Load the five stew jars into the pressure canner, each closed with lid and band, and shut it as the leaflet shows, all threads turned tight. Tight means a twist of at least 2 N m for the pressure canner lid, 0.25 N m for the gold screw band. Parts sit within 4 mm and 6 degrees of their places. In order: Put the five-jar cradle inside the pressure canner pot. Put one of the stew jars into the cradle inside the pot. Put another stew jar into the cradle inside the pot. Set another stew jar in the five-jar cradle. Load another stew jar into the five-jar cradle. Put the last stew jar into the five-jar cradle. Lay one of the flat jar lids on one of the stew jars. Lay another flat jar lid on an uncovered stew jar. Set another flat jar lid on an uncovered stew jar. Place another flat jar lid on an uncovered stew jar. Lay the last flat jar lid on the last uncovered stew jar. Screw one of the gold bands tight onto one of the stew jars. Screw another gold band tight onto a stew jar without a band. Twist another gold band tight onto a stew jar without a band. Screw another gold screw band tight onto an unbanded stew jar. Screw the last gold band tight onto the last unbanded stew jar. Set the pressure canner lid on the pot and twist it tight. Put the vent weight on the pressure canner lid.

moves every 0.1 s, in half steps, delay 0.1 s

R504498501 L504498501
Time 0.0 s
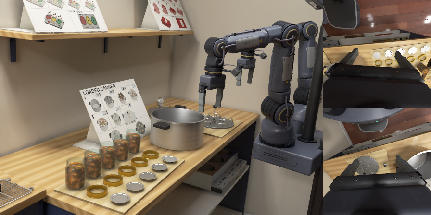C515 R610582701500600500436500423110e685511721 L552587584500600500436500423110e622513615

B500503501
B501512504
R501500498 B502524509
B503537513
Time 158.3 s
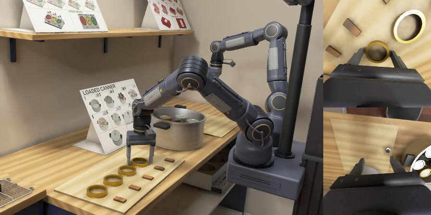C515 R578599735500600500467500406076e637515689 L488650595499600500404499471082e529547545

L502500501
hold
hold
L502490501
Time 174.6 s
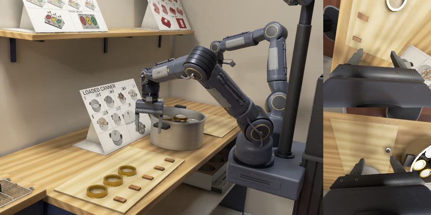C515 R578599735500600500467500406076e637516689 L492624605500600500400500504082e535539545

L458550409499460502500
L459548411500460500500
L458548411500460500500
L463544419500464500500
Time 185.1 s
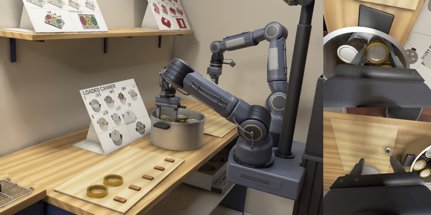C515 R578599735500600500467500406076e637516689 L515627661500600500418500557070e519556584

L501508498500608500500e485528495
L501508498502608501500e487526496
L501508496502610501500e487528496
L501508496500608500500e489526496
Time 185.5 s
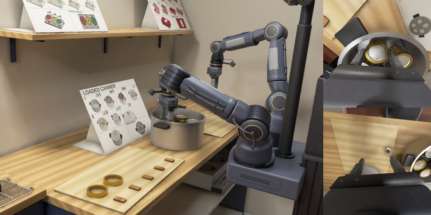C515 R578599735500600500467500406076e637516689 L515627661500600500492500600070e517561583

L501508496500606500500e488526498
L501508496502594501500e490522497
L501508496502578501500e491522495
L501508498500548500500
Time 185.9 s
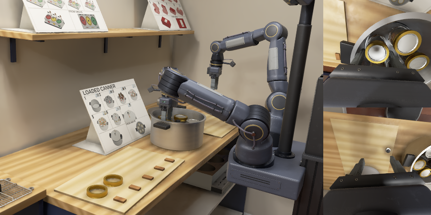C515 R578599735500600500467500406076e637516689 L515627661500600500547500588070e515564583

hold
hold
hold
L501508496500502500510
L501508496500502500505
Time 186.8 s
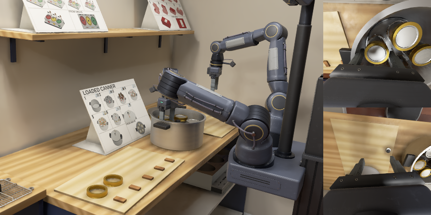C515 R578599735500600500467500406076e637516689 L515628661500600500555500584074e515565583

L497464495500466500500
L497464495499438502500
L501476498500416500500e511474504
L503488499500400500500e509480505
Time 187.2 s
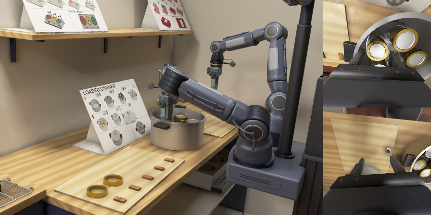C515 R578599735500600500467500406076e637515689 L515622661500600500517500599075e517560582

L500496500500418500500
L501498498500458500500
L501498498
hold
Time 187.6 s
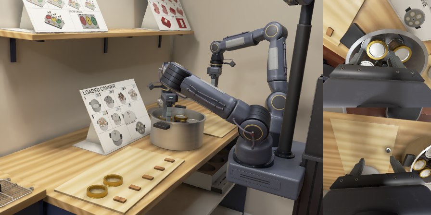C515 R578599735500600500467500406076e637515689 L514622661500600500479500598075e518558583

L503498499500500500500
hold
hold
L501500498500470500478
L501500498500436500500
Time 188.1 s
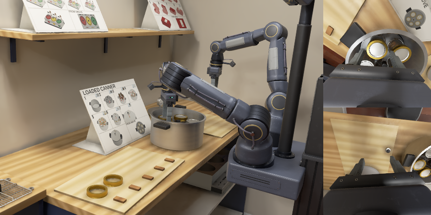C515 R578599735500600500467500406076e637515689 L515622661500600500472500596075e518557583

L501498498500410500500e509484505
L501498498500398500500
L503498499500394500500
L503498499500392500500e513480506
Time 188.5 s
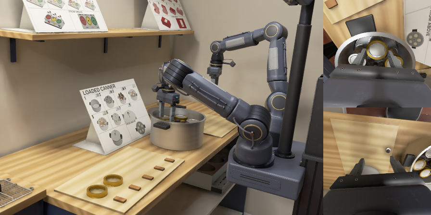C515 R578599735500600500467500406076e637515689 L514622661500600500422500563053e521552583

L503498499500392500500
L501500498500390500500
L501498498500392500500e515480507
L501498498500392500500
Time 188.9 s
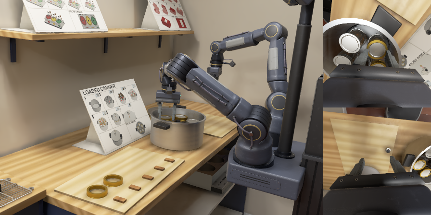C515 R578599735500600500467500406076e637515689 L515622661500600500401500489053e524548585

L501498498500390500500
L503498499500396500500e514482509
L501498498500406500500
L501500498500422500500
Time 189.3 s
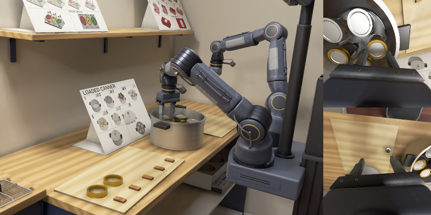C515 R578599735500600500467500406076e637515689 L515622661500600500436500423053e527543586

L501510498500454500500
L503520499
L501524496
L501522496500500500500
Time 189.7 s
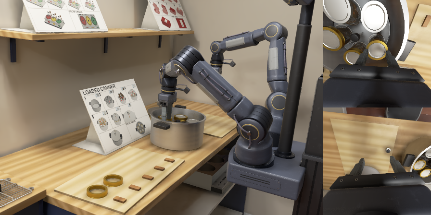C515 R578599735500600500467500406076e637515689 L515625661500600499461500408053e528543587

L499522496
L499528496500506500500
L499530496500530500500e484524499
L499530496498562499500
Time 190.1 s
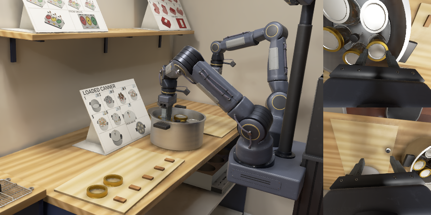C515 R579599735500600500467500406076e637515690 L514625661499600500457500410053e527544587

L499530496499586497500
L500530494498602499500
L500530494500610500500e475536494
L500530494498612499500e473540493
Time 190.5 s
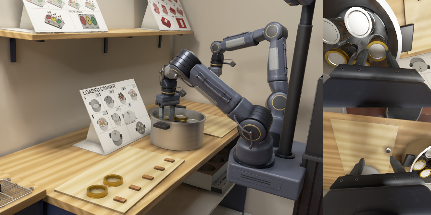C515 R579599735500600500467500406076e637516690 L515625661499600500412500452053e524548585

L500530494498610499500e476538496
L500530494498612499500e478536497
L500530494498610499500e478536495
L498530493498610499500e480534496
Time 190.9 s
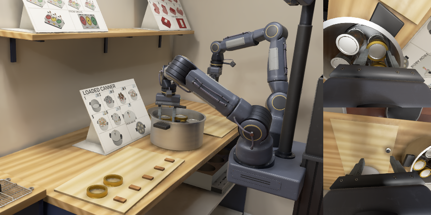C515 R579599735500600500467500406076e637516690 L515625661500600500404500529053e520553584

L498530493500610500500e482534496
L498530493499610502500e482534496
L498530493499610502500e482536496
L497530495500612500500e482536496
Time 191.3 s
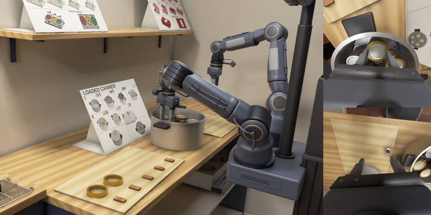C515 R579599735500600500467500406076e637516690 L515625661500600500453500588053e518558583

L497530495500610500500e484534497
L497530495500610500500e484534497
L497530495500596500500e487532496
L499530496500582500500e487532496
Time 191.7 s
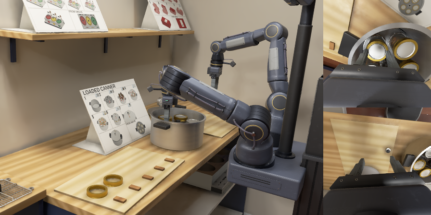C515 R579599735500600500467500406076e637516690 L515626661500600500535500594053e516562583

L500530494500550500500e490524497
hold
hold
hold
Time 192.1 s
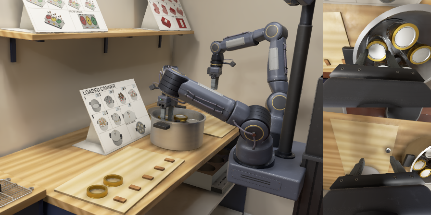C515 R579599735500600500467500406076e637516690 L515626661499600501554500584053e515564583

hold
L500512494498502499529
L500492494
L497454489500496500500
L495420482500486500500
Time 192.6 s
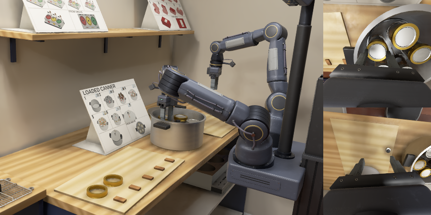C515 R578599735500600500467500406076e637516689 L514622660500600500553500585056e516561582

L486422460500464500500e514460464
L474452437500442500500e510468442
L467480422500428500500e511474428
L466496417500422500500
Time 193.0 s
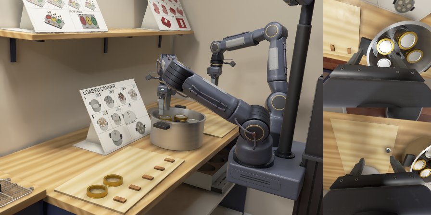C515 R578599735500600500467500406076e637515689 L509611649500600500518500598082e519553571

L466506416500422500500
L465510415500424500500
L463516408500424500500
L459520405500426500500e524488432
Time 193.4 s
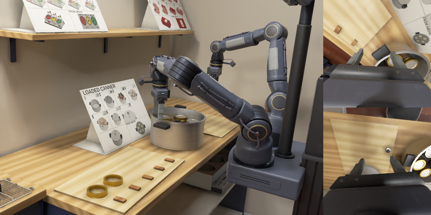C515 R578599735500600500467500406076e637515689 L501613631500600500463500593082e524548556

L459524400500432500500
L459528400500440500500
L460532403498444499500
L461536405498450499500
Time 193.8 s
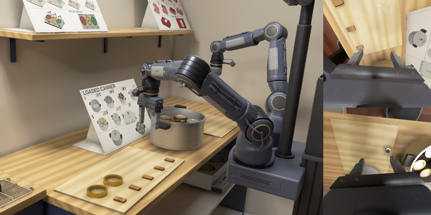C515 R578599735500600500467500406076e637516689 L493619611500600500425500566082e530546543

L458538402500450500500e517506453
L458536402500450500500e517510455
L459536405500452500500e514510463
L460538403500452500500e513510466
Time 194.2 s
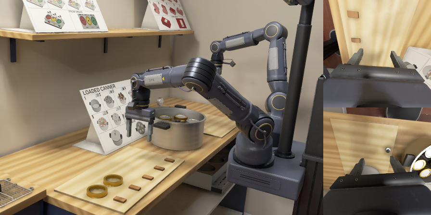C515 R578599735500600500467500406076e637516689 L484627591500600500407500536082e534547534

L460536403500452500500e510514470
L462536404499452502500e507516473
L460536403499450502500e504520476
L460536403500450500500e499524479
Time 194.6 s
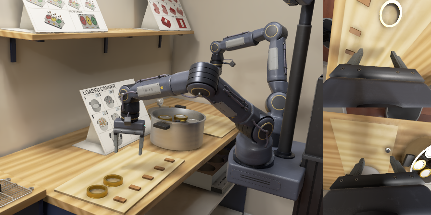C515 R578599735500600500467500406076e637516689 L475635570500600500400500501082e536550528

L465532415500456500500e495526482
L470526429497464501500e494522485
L478520445497472501500
L485514462500480500500
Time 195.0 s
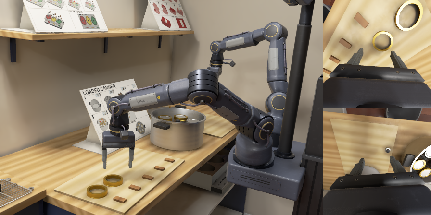C515 R578599735500600500467500406076e637515689 L468641554500600500404500473082e535555525

L491508476500488500500
L496504486499494502500
L500500494499496502500
L501498496
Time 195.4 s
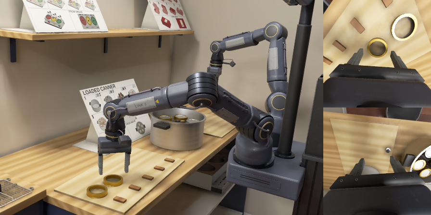C515 R578599735500600500467500406076e637515690 L467643551500600500406500467082e535556524

L502498501500500500500
hold
L502498501
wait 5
L503498503
hold
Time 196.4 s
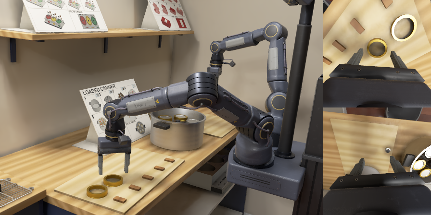C515 R578599735500600500467500406076e637515690 L467643551500600500406500467082e535556524

hold
hold
L502510501
L502524501
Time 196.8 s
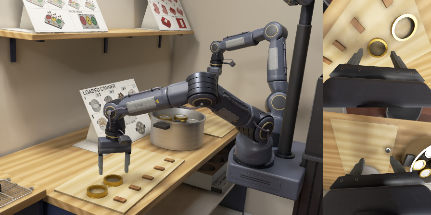C515 R578599735500600500467500406076e637515690 L467644551500600500406500467082e535556524

L502530501
L504526499
L504522501
L502514501
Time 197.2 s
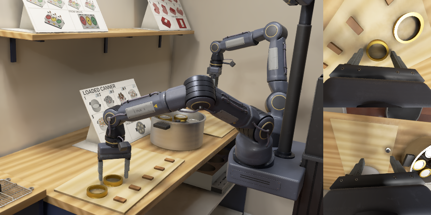C515 R578599735500600500467500406076e637515690 L467649551500600500406500467082e533559524

hold
L503500499
hold
hold
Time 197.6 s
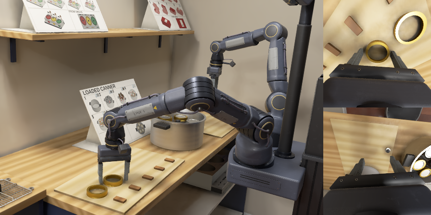C515 R578599735500600500467500406076e637515689 L467650551500600500406500467082e533559524

hold
L502498501500500500476
hold
hold
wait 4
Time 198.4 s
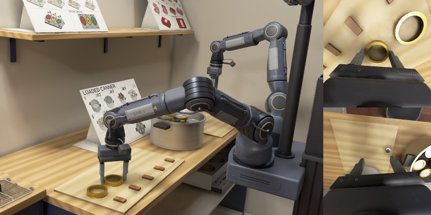C515 R578599735500600500467500406076e637515690 L467650551500600500406500467070e533560524

hold
L502488501
L502472501
L509448511500494500500
L522430530500482500500e520458511
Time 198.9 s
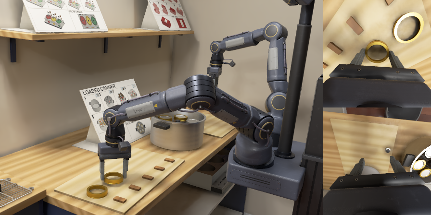C515 R578599735500600500467500406076e637515690 L467645552500600500406500465070e535556525

L535428553500468500500e524448518
L550442573500456500500e523446526
L558454586500448500500e521446532
L561460589501444498500
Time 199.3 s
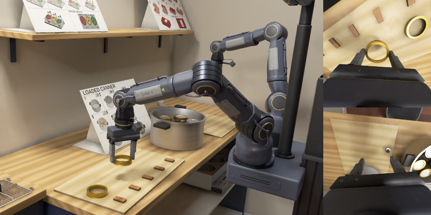C515 R578599735500600500467500406076e637516689 L476633566500600500420499439070e540545530

L562460587501444498500
L561462589500444500500
L560462589502444501500
L560462587503444499500e512470533
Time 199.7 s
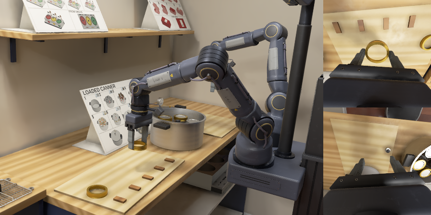C515 R578599735500600500467500406076e637516689 L489625585500600500451499413070e544535538

L561460589501444498500e510474535
L560460587500446500500e507478536
L561462589500444500500
L562464587501444498500
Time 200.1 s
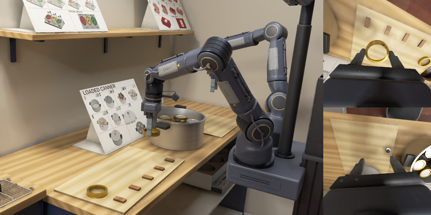C515 R578599735500600500467500406076e637516689 L501617604500600499490499401070e546530546

L560468589501446498500
L561474591502446501500
L564482594502446501500
L565490592500448500500e481502553
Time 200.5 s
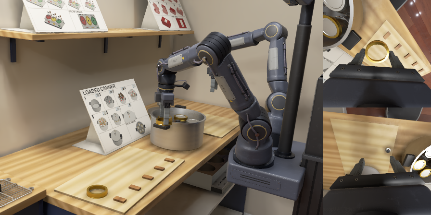C515 R578599735500600500467500406076e637516689 L514612623500600500529500404070e545527556

L565496592500448500500e476506560
L563502592502450501500
L563506592502450501500
L563506592503450499500
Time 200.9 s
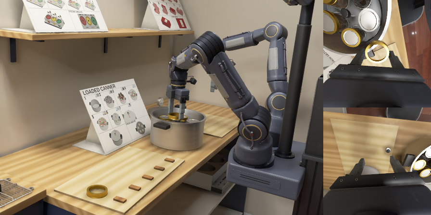C515 R578599735500600500467500406076e637515689 L528612645500600500565500424070e541528570

L564506594501452498500
L563506592500452500500e497512585
L562506587502454501500e503514583
L553504576502458501500e509512575
